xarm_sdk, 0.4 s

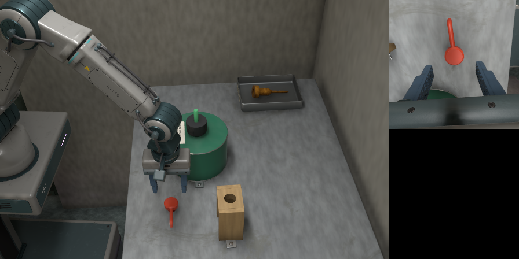R 538 -120 90, -1 1 -100, -100 -6 1, 62. Camera 686 -873 993, -8 73 -68, 100 7 -3
arm.set_servo_cartesian([538.1, -119.9, 90.1, 179.7, 0.4, -86.6])
arm.set_gripper_position(479)

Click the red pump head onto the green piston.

arm.set_servo_cartesian([537.7, -118.4, 71.0, 180.0, 0.1, -83.7])
